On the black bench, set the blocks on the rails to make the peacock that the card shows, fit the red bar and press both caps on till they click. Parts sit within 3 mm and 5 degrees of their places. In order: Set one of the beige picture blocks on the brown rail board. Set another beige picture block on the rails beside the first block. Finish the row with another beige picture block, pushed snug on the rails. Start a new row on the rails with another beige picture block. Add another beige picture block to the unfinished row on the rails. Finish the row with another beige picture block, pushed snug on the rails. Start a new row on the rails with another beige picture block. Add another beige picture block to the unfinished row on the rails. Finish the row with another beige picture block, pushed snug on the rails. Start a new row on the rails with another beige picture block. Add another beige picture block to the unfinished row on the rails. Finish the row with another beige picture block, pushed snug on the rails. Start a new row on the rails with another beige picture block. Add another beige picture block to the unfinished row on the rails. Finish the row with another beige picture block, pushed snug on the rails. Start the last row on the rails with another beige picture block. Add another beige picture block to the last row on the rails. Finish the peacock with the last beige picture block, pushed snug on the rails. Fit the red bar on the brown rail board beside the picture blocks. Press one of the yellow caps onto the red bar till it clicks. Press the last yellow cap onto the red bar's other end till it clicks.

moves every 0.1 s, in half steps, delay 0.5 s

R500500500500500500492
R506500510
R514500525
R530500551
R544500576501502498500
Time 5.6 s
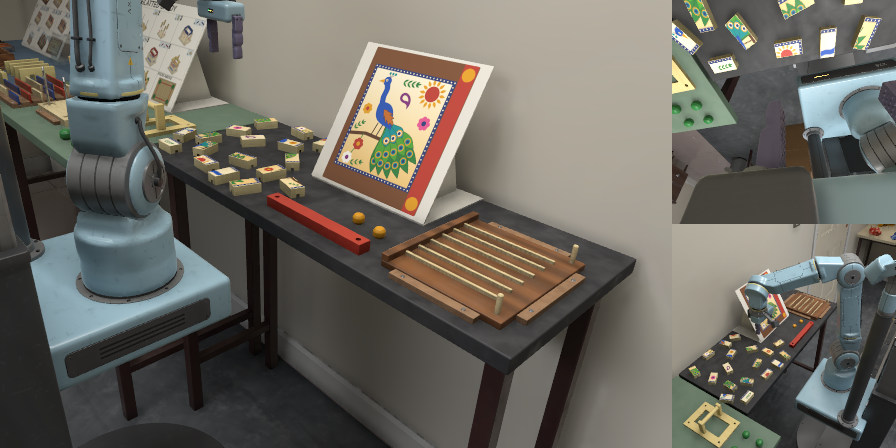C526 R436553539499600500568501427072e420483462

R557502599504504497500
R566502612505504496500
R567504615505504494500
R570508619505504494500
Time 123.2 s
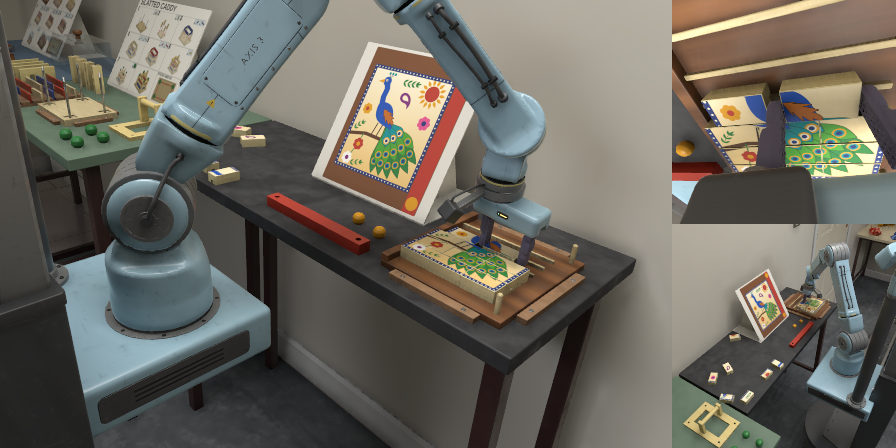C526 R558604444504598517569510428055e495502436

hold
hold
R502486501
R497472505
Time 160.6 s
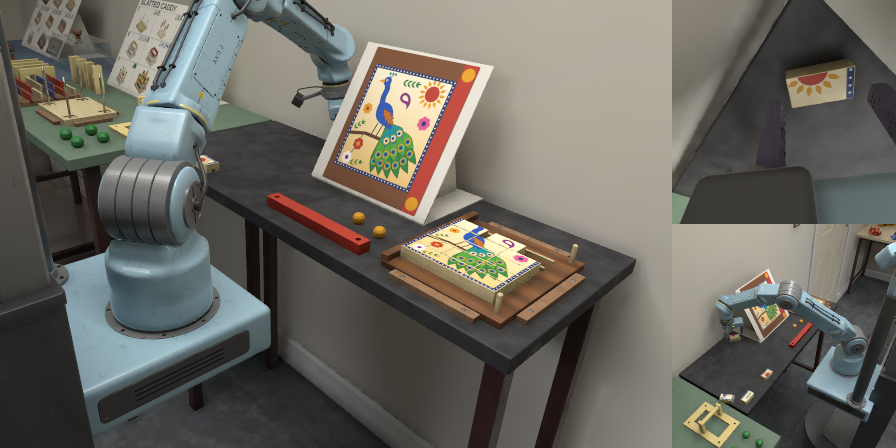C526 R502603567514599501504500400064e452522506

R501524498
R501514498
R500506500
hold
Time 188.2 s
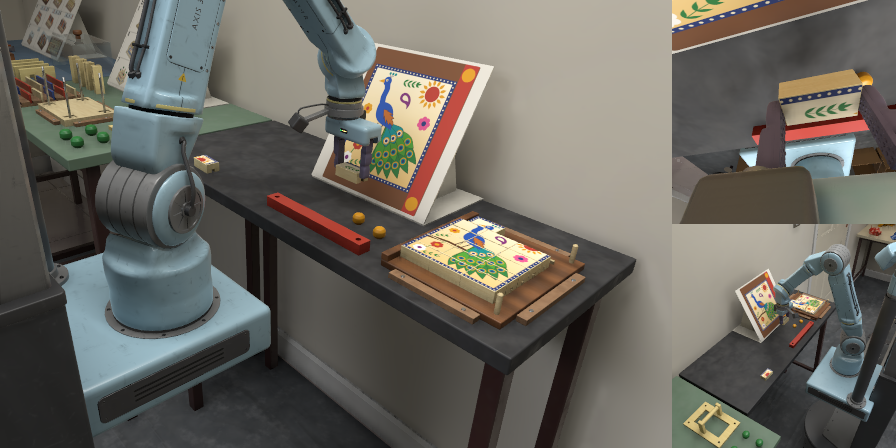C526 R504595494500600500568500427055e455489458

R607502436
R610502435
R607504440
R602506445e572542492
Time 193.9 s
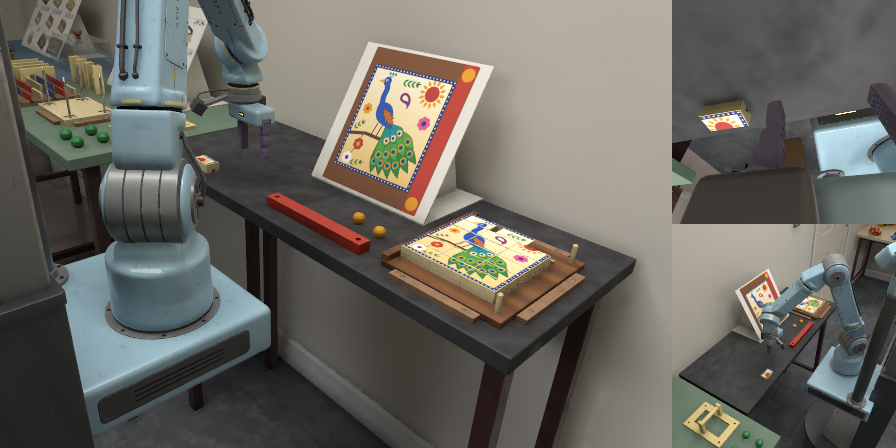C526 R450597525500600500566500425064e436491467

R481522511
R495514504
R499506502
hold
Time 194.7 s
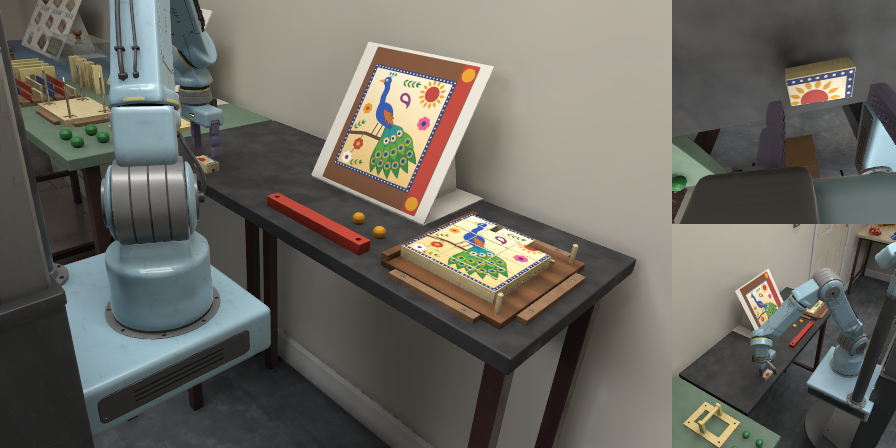C526 R425603539500600500566500425064e424498479

R501526498
R500514500
hold
hold
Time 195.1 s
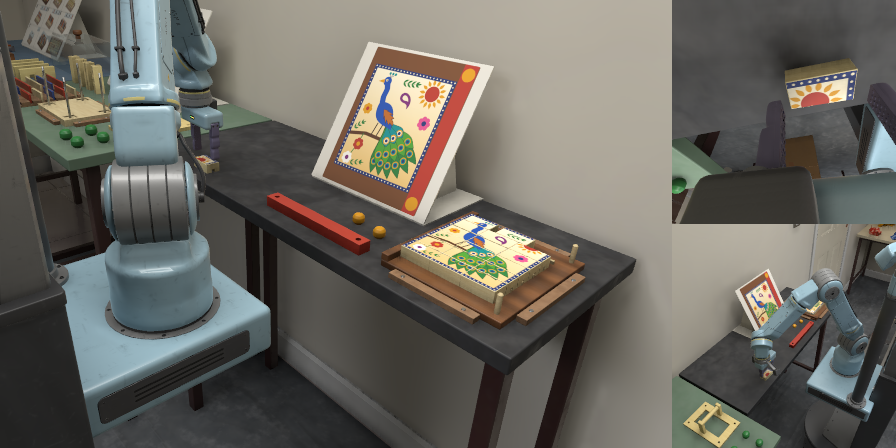C526 R425605538500600500565500424064e423498480

R500500500500500500460
R500500500500500500460
R500500500500500500460
R500500500500500500460
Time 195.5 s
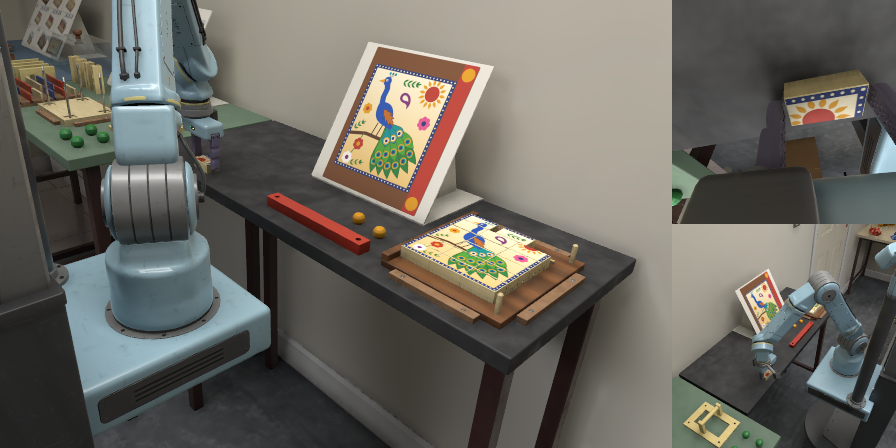C526 R425609538500600501565501424064e423500483

R500500500500500500490
R500500500500500500490
R500500500500500500490
hold
hold
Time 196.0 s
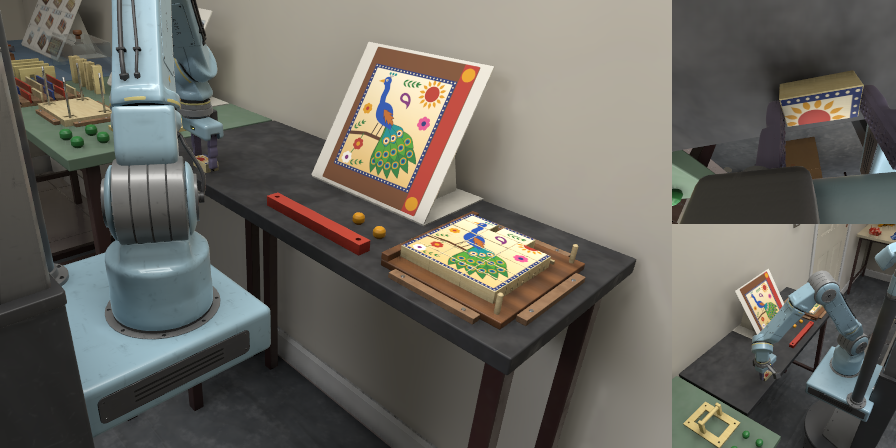C526 R425609538500600501565501424056e423500483

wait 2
R500484500
R501466498
R514450491
R531444482
R563450465
R590464447
R607480436498500499500
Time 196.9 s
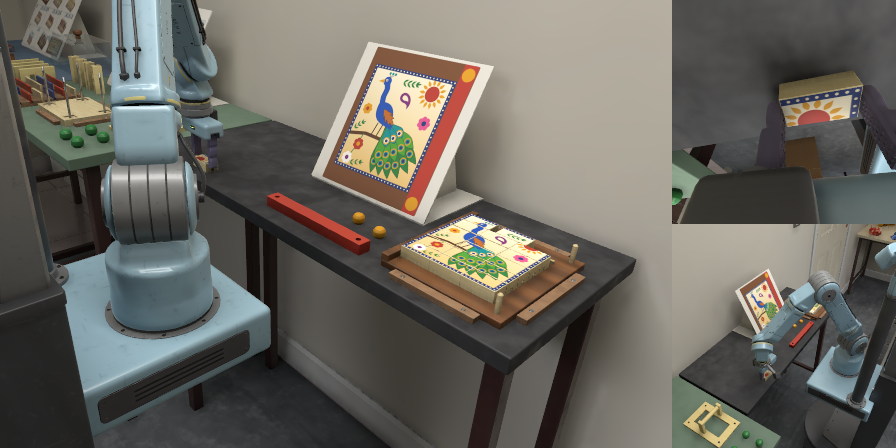C526 R425608538500600501565501424055e423499482

R608490434498498499500
R611496433
R611498433
R610500435
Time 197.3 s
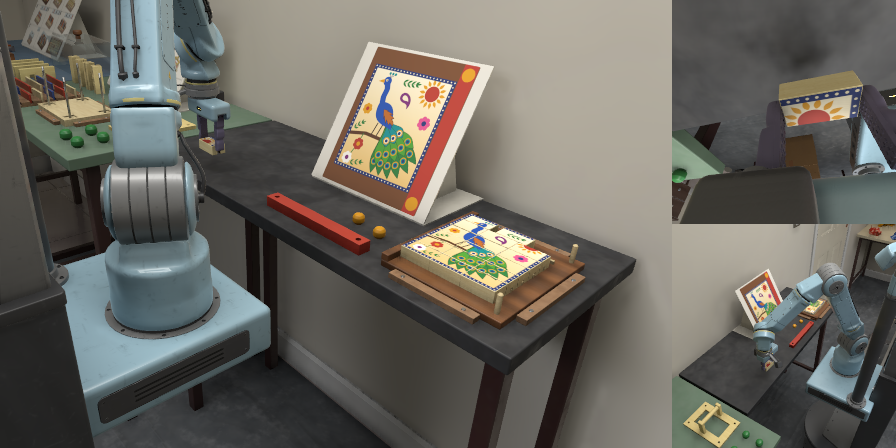C526 R432597534500600501565501424055e428494473

R613500432498498499500e530494481
R612500431
R611500433
R613500432
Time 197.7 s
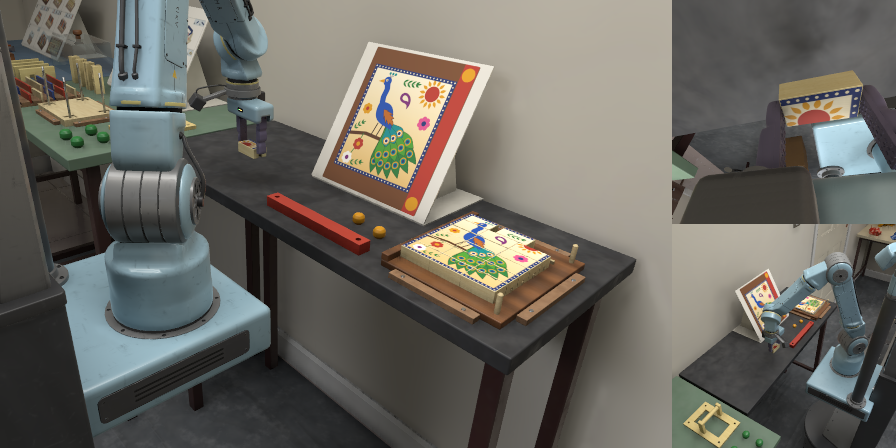C526 R455595520499600501566501424055e438489463

R611500433498498499500
R608500434
R613500432
R611500433
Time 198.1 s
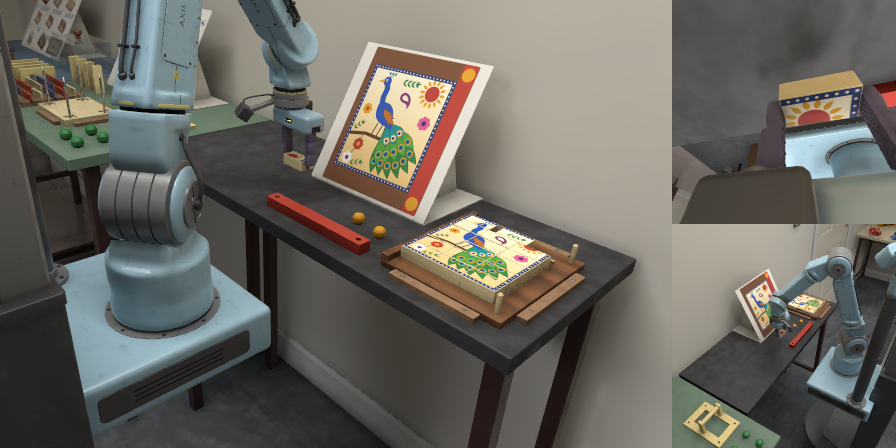C526 R479595506499600500566501425055e445488459

R612500431500498500500
R613500432
R611502433
R611502433501500498500e570528500
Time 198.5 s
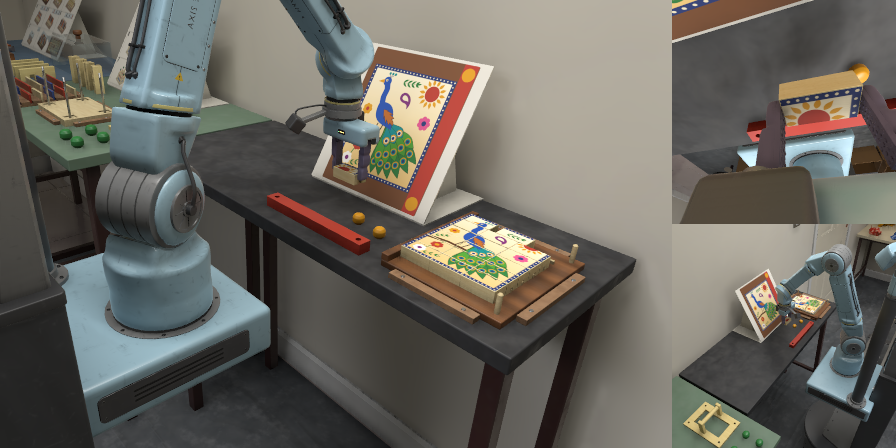C526 R503595491500600500567500426055e455489457

R612502431e573532494
R608500434e575536489
R611502433e578540484
R610504435e582546481
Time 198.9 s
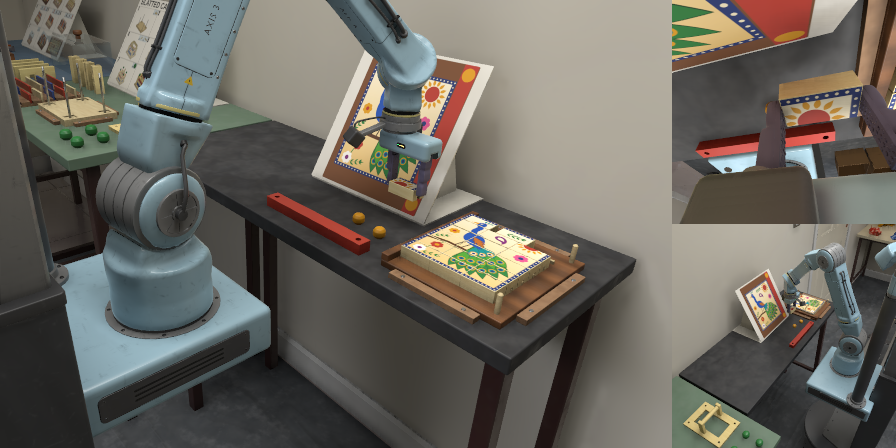C526 R527595477499600500568500427055e468492457

R602508437503498499500e576550478
R589510444e570550477
R571514458500500500500
R546518472
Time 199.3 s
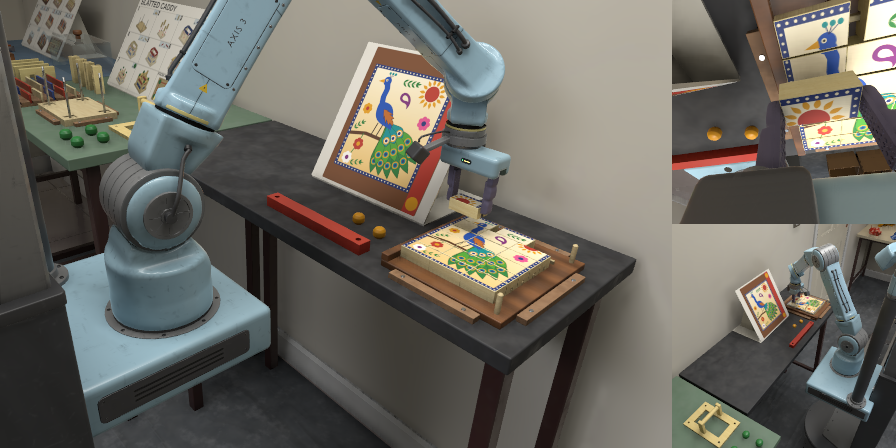C526 R551595462500600501568500427055e484499456

R522522487
R506512496
R502506501
hold
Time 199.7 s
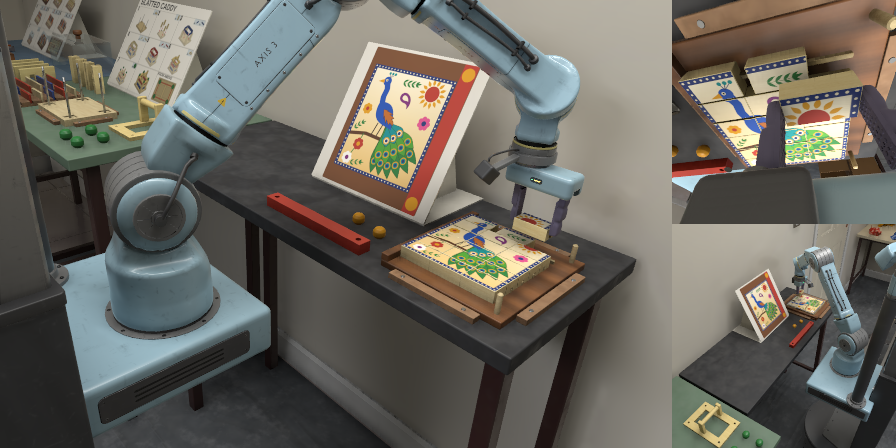C526 R573596449500600502569501427055e501510451

hold
hold
R498508499
R498518499
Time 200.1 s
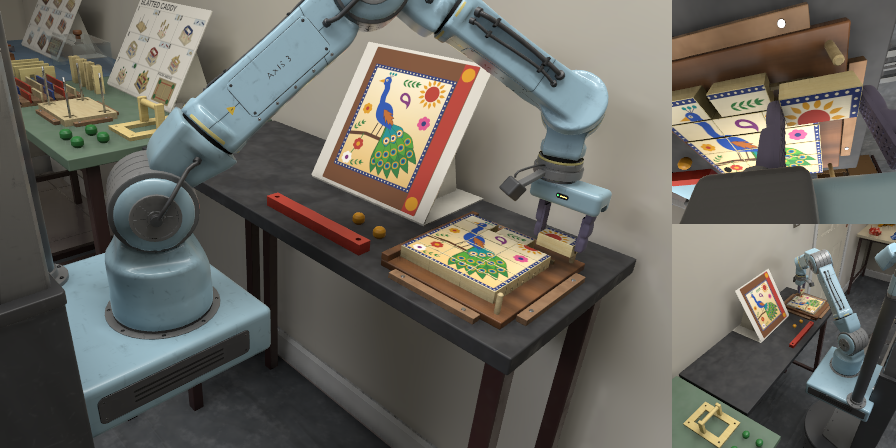C526 R580599445500600501569501427055e507515450

R498522499
R499518497
R499514497
R498512499
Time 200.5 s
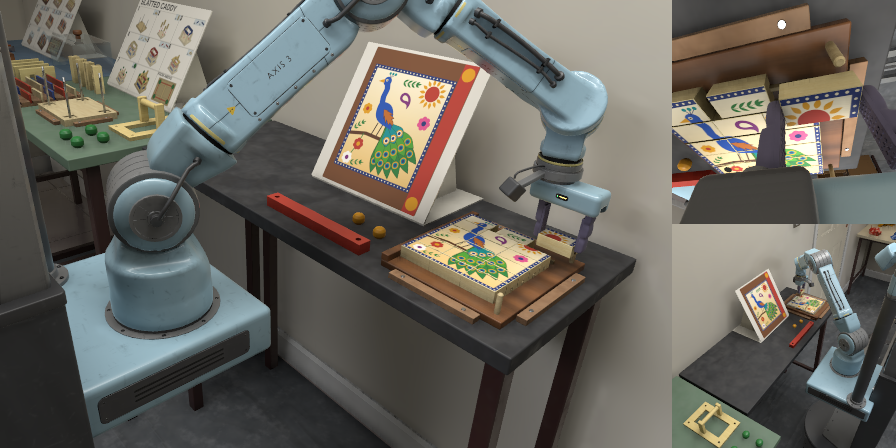C526 R580600445500600501569501427055e507515450

R495508506
R490506511
R488504514
R490502511500500500510
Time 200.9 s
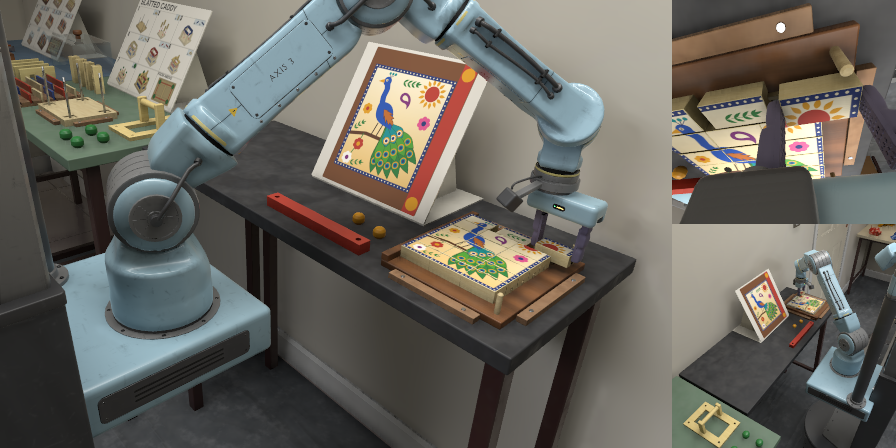C526 R580604445500600501569501427055e508516450

R492500507500500500509
R496500503
hold
hold
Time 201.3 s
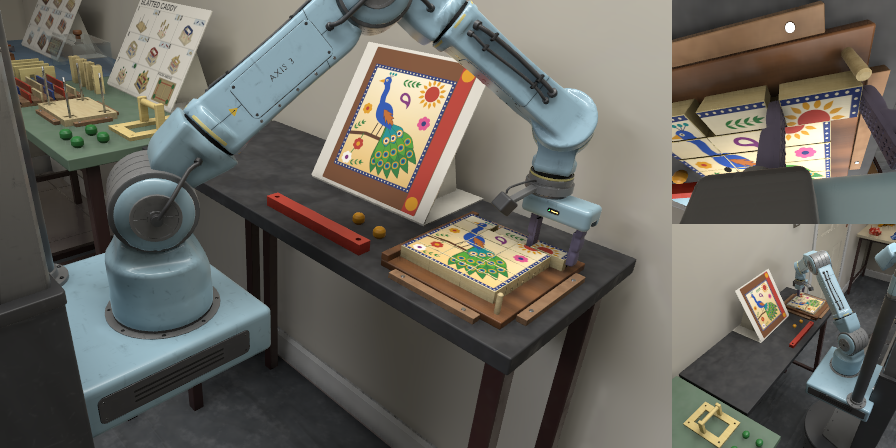C526 R578606446500600501569501427055e508516450

hold
R500494500506500505500
R500488500512500511500
R501486498517502515500
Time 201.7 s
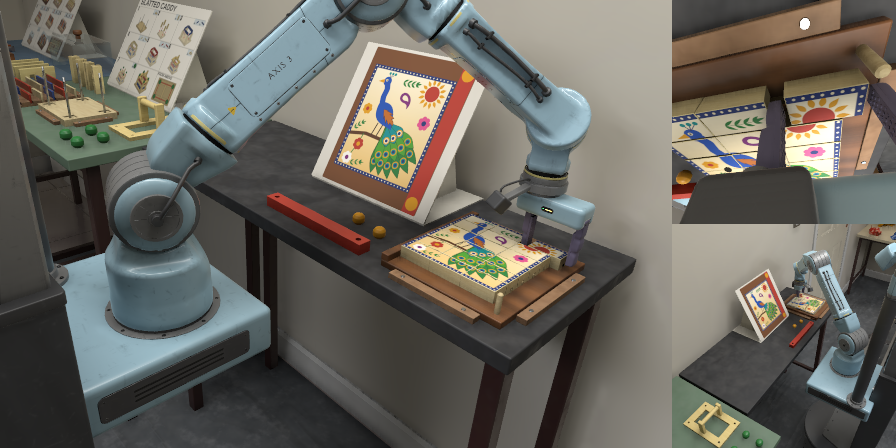C526 R577606447500600501569501427064e507515451

R500486500519500516500
R495492504512500511500
R490496511505500507500
R485498517
R485500517
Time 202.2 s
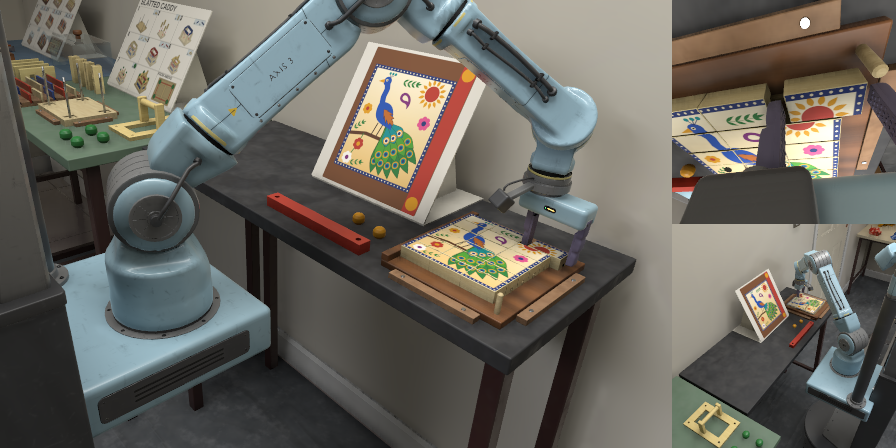C526 R577605447496600505568506427064e508516449

R489500512
R495500506
R496500503
hold
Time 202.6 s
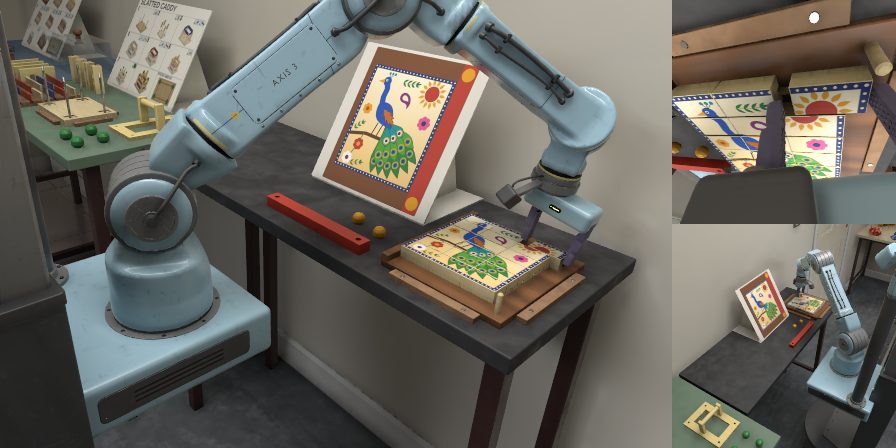C526 R576603448488598514567519428064e510517445

R499500502
hold
hold
R503500499
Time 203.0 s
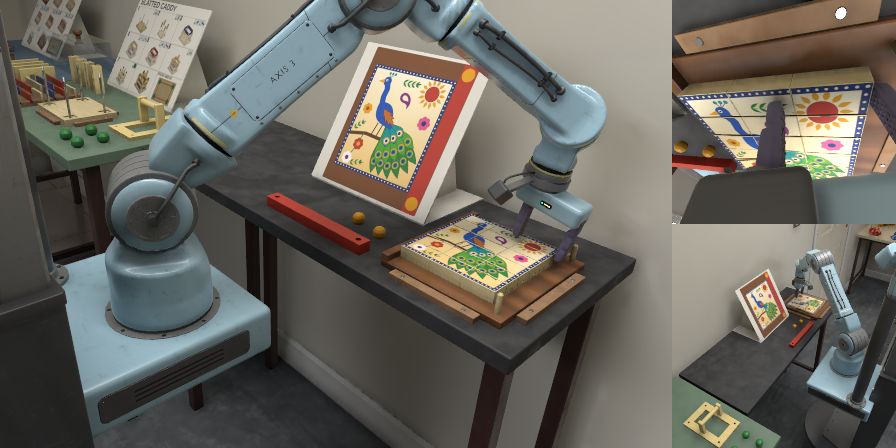C526 R574603451487598514567519428065e508516446

R505498496
R502486496
R496474500
R478474509500504500500
R452484520500508500474
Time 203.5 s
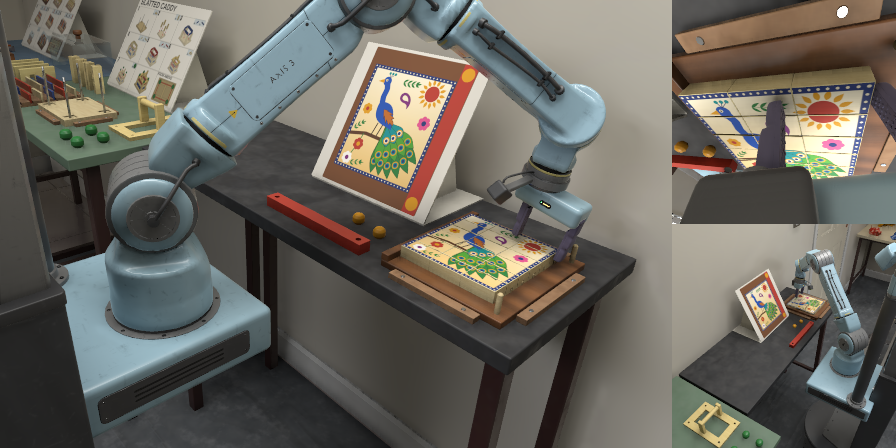C526 R573603451487598514567519428065e508516446

R424488535499520497500
R402490546496532498500
R394494549489542495500
R397498548484550492500
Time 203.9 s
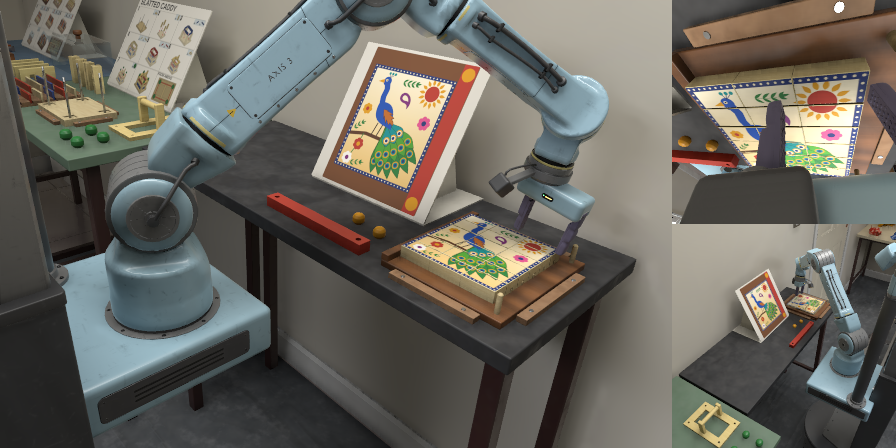C526 R573599451487598514567519428064e507515446

R407498545481552493500
R411498542480556494500e414474550
R413498539484558496500
R404500543489564499500
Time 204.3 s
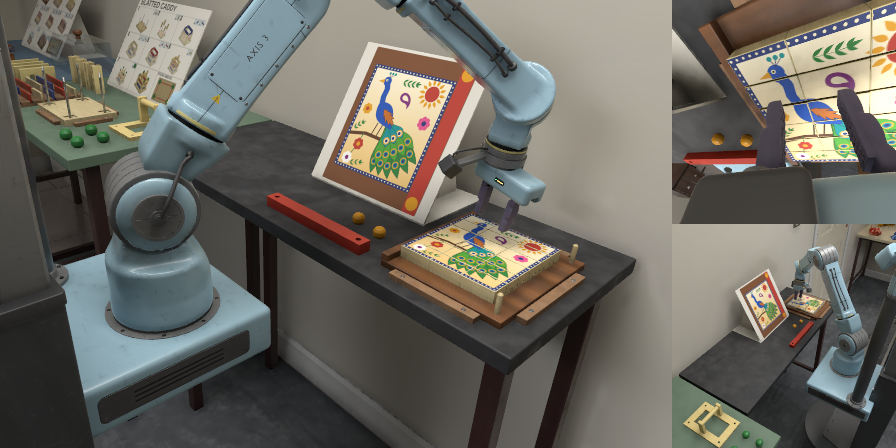C526 R555597459491599515553517417038e495505450

R395498547496570500500
R399498545498568499500
R399500540500564500500
R399500540500558500500
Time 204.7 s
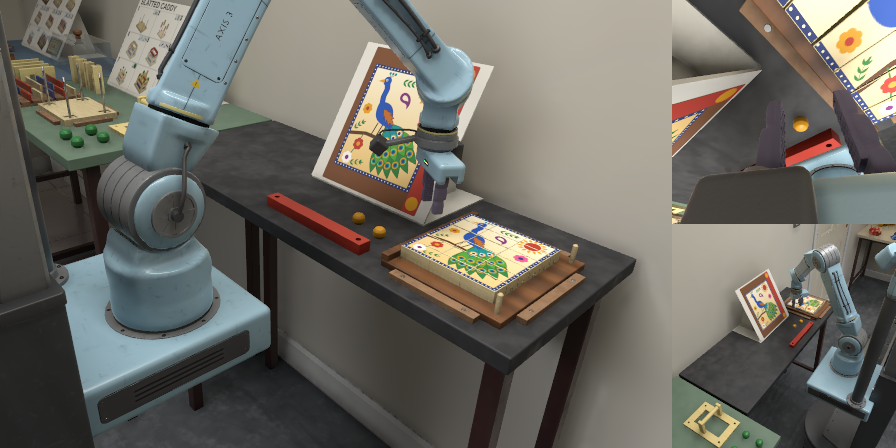C526 R535597468500600503516503401038e475496459

R402500538500552500500
R400502537500546500500
R399506536502538501500
R403510536502526501500
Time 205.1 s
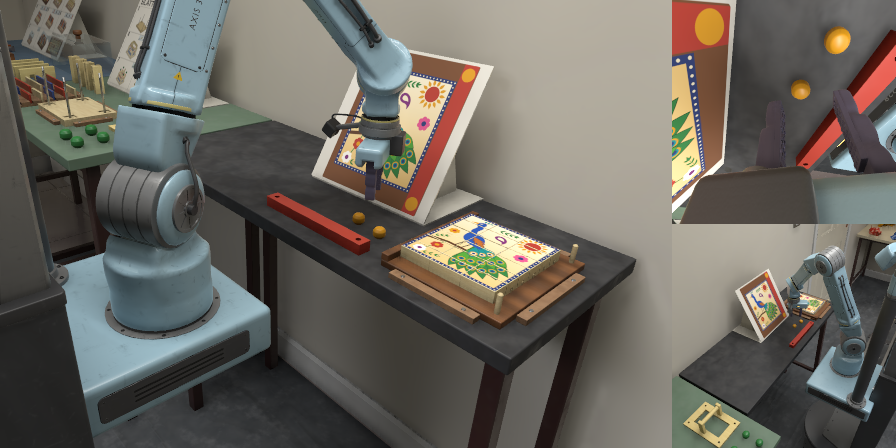C526 R513597477501600500466500406038e457491463

R417516531500514500500
R439522523
R469524513
R488520505
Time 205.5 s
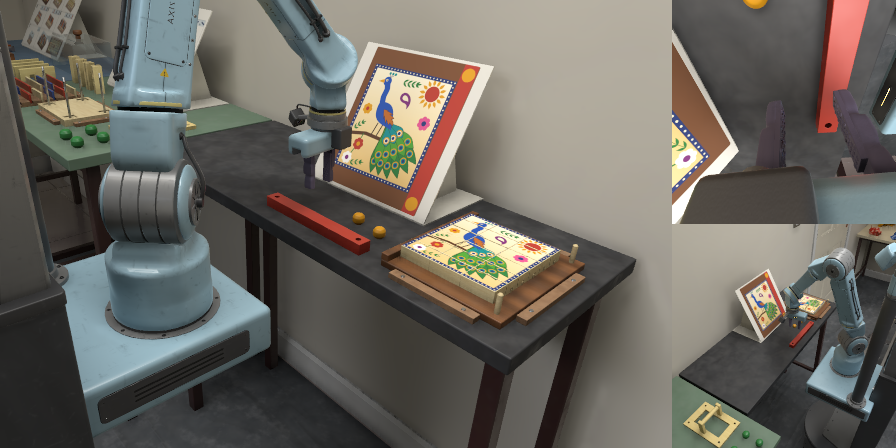C526 R491598485500600500434500425038e443488460

hold
hold
R500516500
R500532500
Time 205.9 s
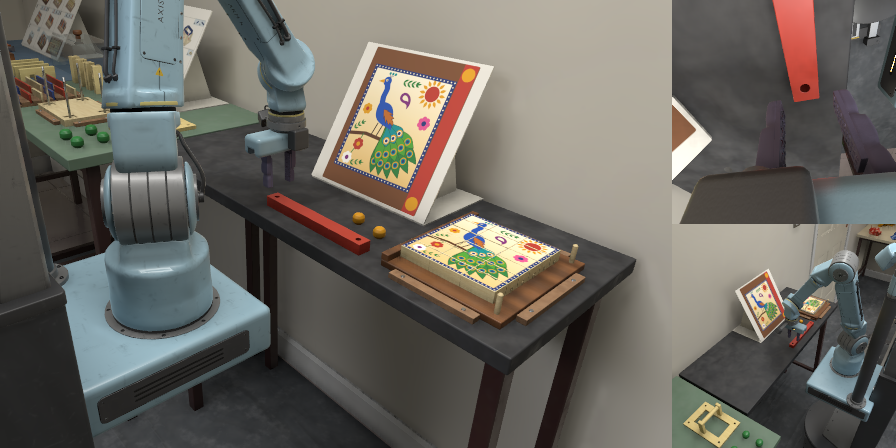C526 R475601491500600500427500431038e435487459

R500542500
R498540499
R500526500
hold
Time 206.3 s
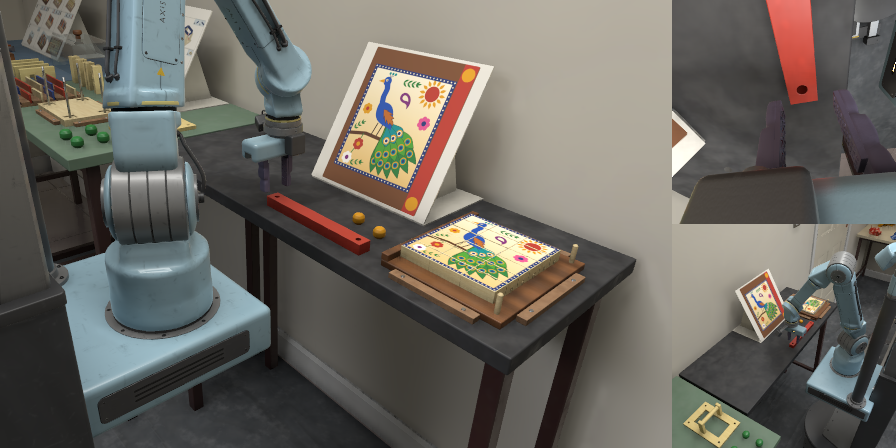C526 R475604491500600500427500431038e435488462

hold
R500498500500500500462
hold
R500500500
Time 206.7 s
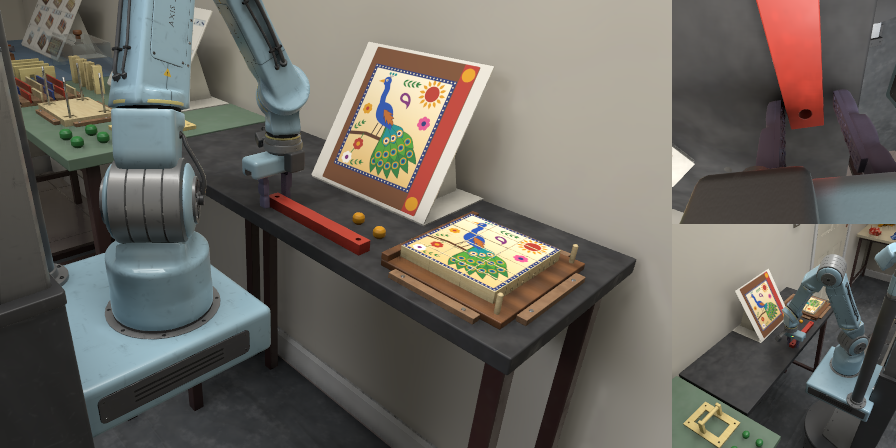C526 R475612491500600500427500431038e437492469

hold
hold
hold
hold
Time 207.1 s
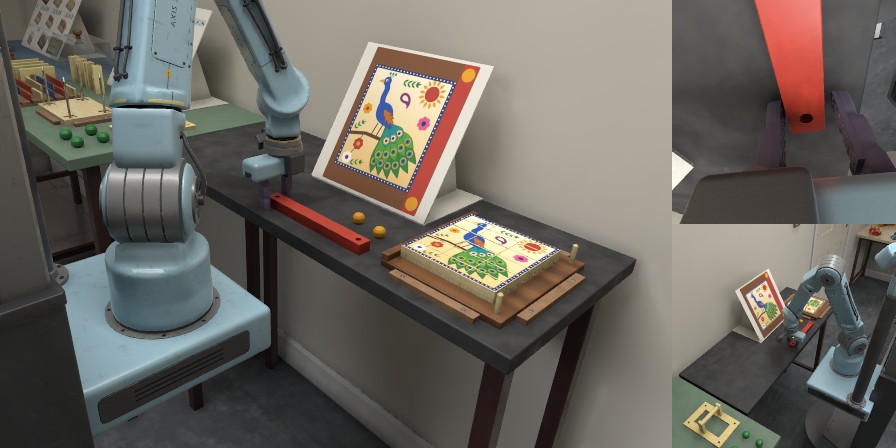C526 R475612491500600500427500431033e438492470

hold
R500484500
R500466500
R501450498
R506446496
R523448478500494500500
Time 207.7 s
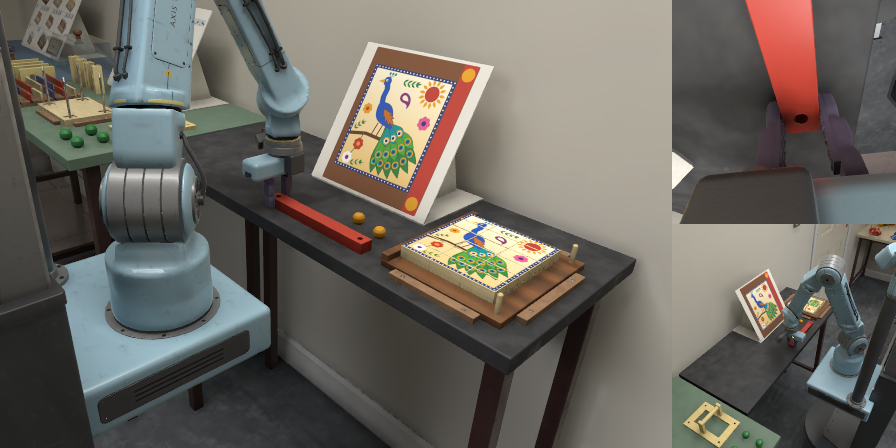C526 R475612491500600500427500431026e438492470

R543454459500486500500
R558468444498478499500
R564482436498470499500
R567492431498462499500
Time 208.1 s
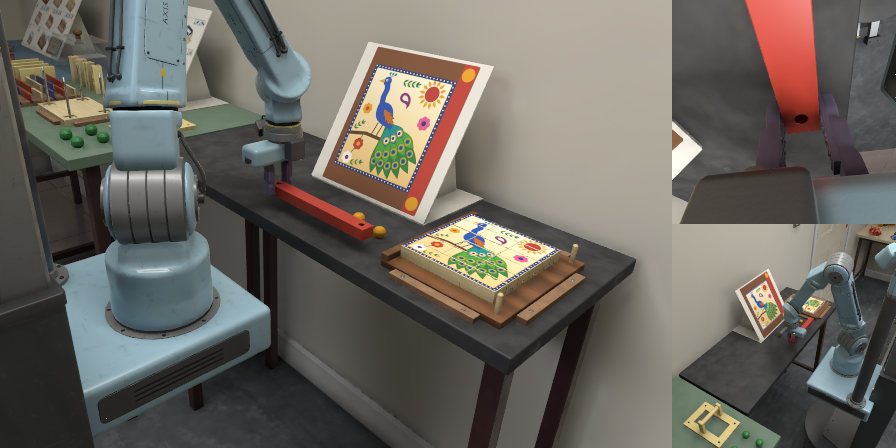C526 R475604491500600500428500431026e435489464

R569496432498458499500
R566500433497454501500e528504507
R564502432497450501500e530504511
R562502431500448500500e535504507
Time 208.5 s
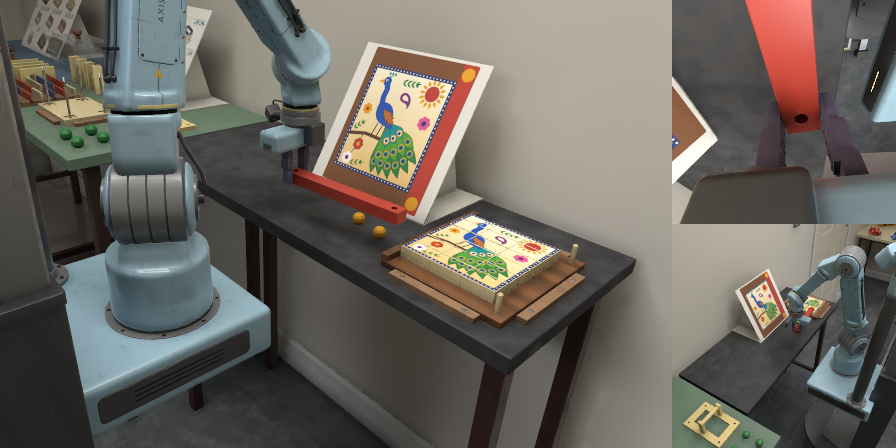C526 R484596482500600500437500422026e439485451

R562502428500448500500
R562502426498446499500
R562500426498446499500
R562500424498446499500
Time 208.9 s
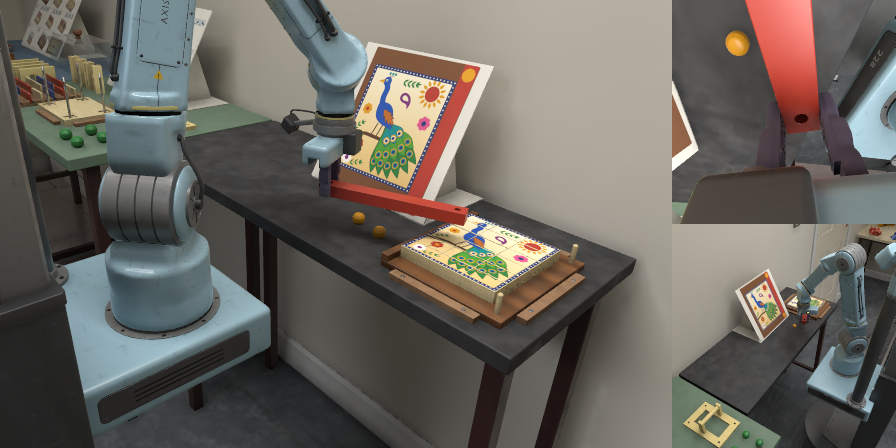C526 R499595467500600500466500406026e445485448

R562500424498448499500
R563500425501450498500
R567502422501452498500
R566502419502456496500
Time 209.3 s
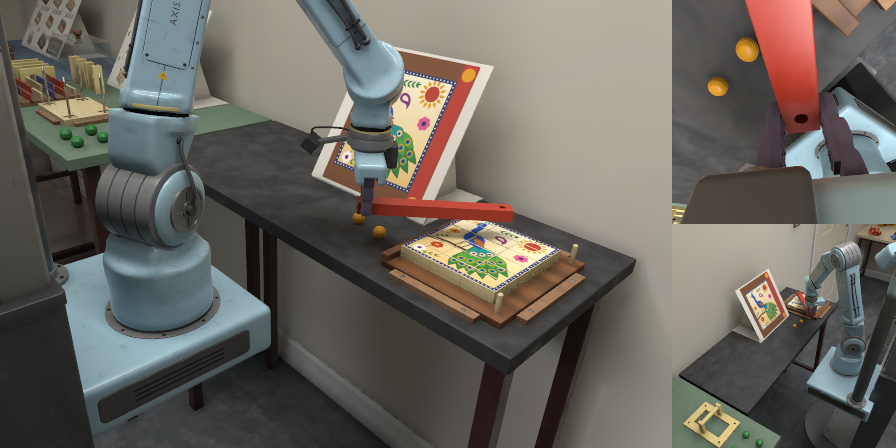C526 R512595452500600501505501400026e454486449

R568502420502462496500e562522480
R566502424501468498500
R568504425500474500500
R563508429501484498500
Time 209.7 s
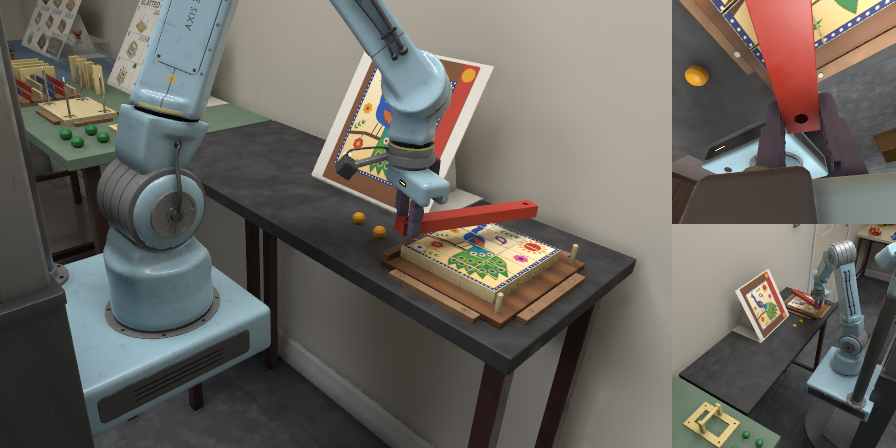C526 R526595435500600501542501409026e465488446

R555512445501494498500
R536514465
R519516480
R505510494
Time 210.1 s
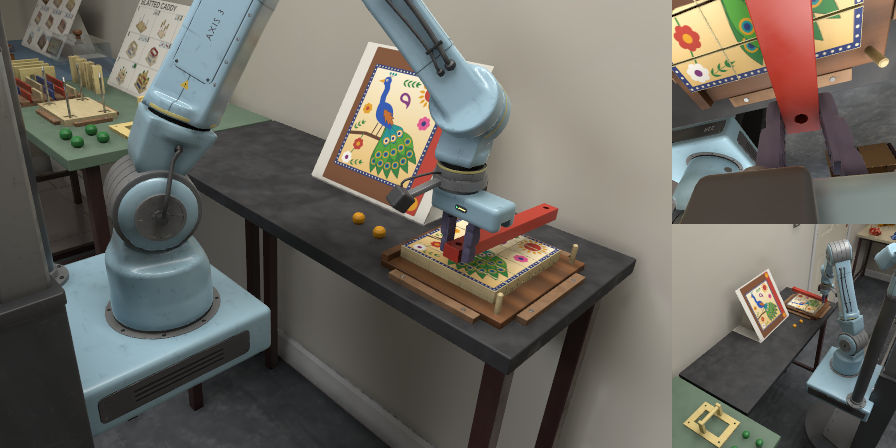C526 R540595418501600502566500425026e479493442

R503504499
hold
hold
R500504500
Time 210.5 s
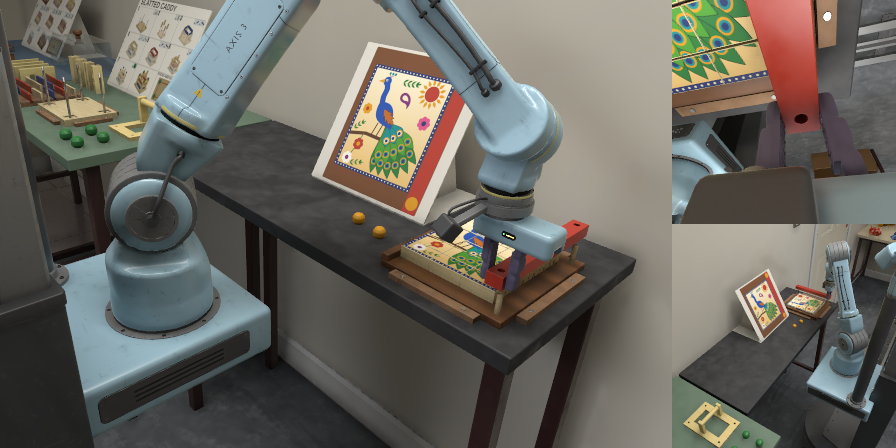C526 R550598408502600502569500428026e491499437

R500506500
R500506500
R500504500
R500506500
R500508500
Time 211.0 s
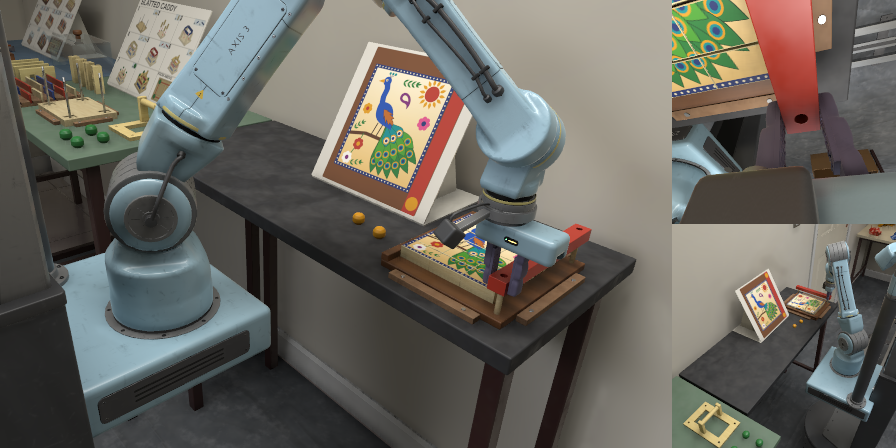C526 R551599407502600502569500428026e492500436

R500510500
R500510500
hold
hold
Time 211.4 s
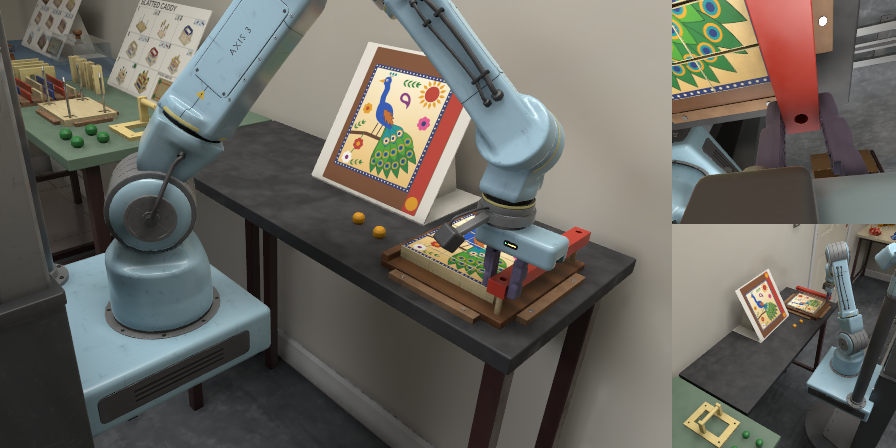C526 R551600407502600502569500428026e493501436

hold
R499508502
R499518502
R500522500
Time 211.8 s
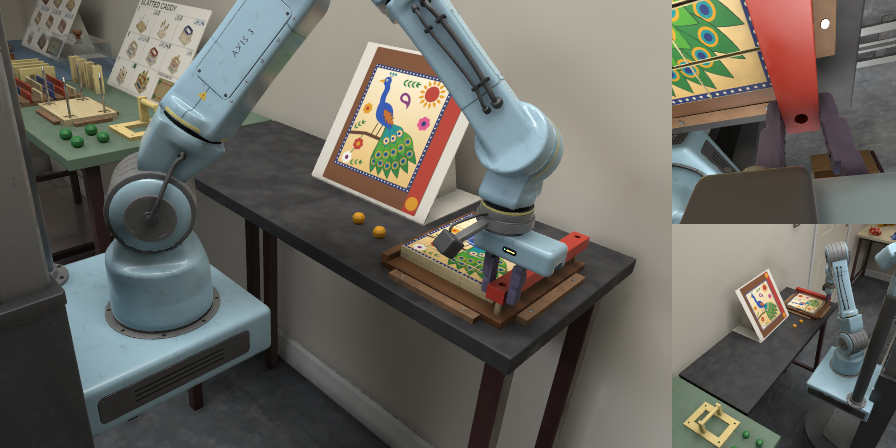C526 R551602407502600502569500428026e494501436

R500522500
R500516500
R500512500
hold
R500504500500500500510
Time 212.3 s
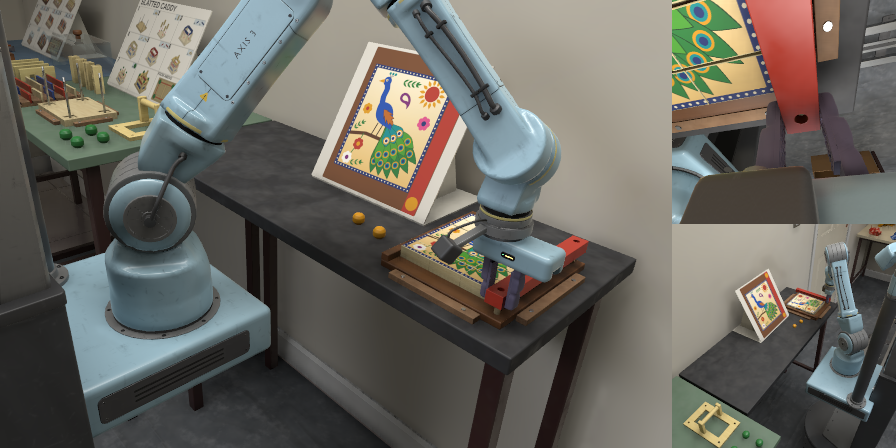C526 R551605407502600502569500427026e495502436

R500500500500500500508
hold
R500500500
hold
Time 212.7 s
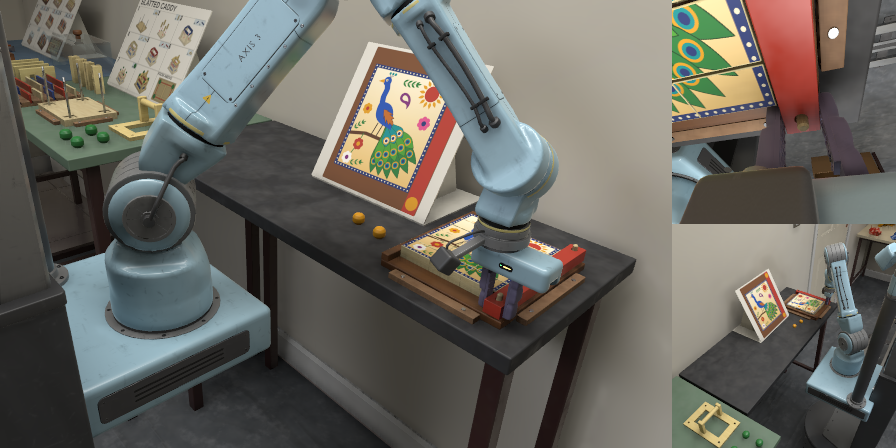C526 R551608407502600502569500427026e497504436

hold
hold
R498498504
R495496504
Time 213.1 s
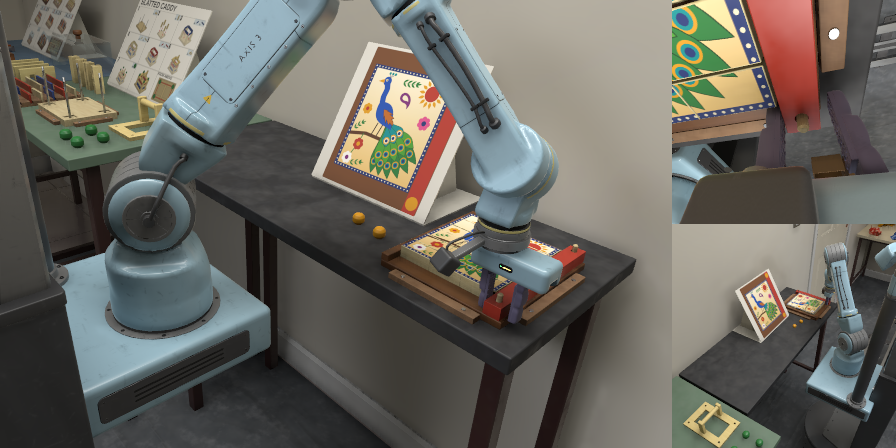C526 R551608407502600502569500427034e498504436

R496484503
R499470502
R493460514e472482515
R482458531
R463466560
R446476584
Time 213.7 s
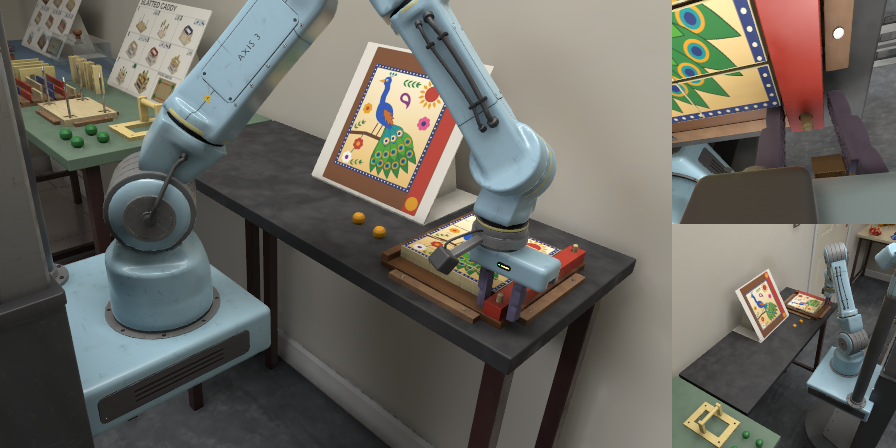C526 R550608408502600502569500427034e497503436

R437486600499500502500
R436492604497500501500
R435498606
R434502608499500502500
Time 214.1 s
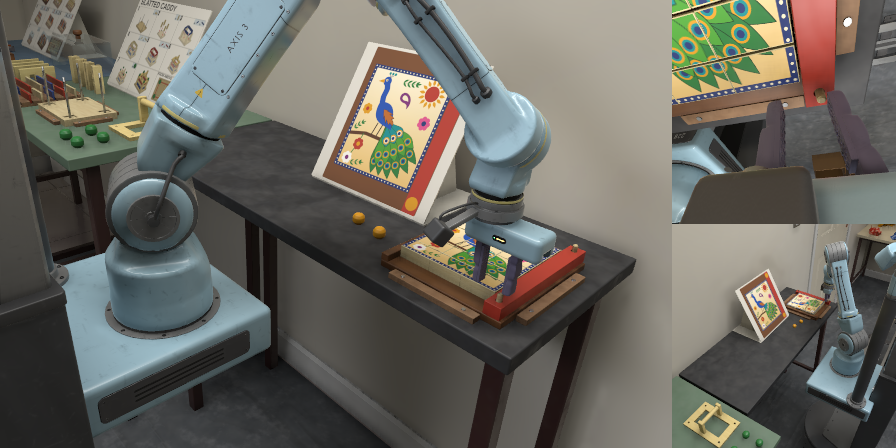C526 R548600413502600502569500427034e491499439

R435506606
R437510600499500502500
R444516588
R456524569e483504534
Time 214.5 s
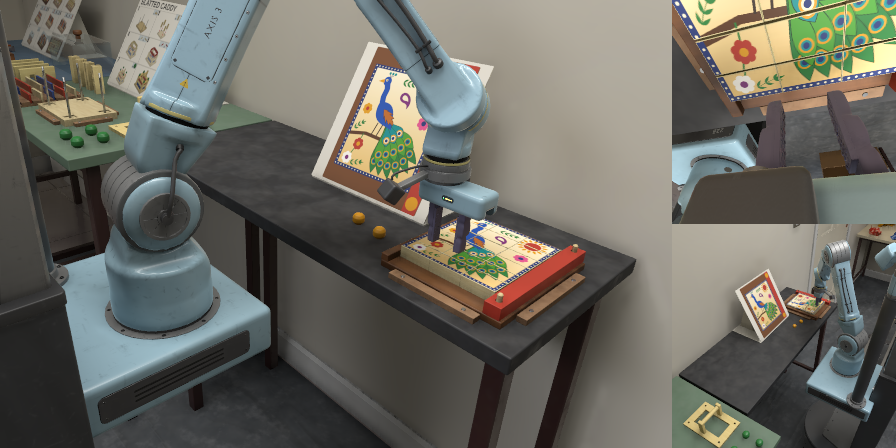C526 R534597434502600501569500427034e476493445

R473528544
R490526520
R497516505
hold
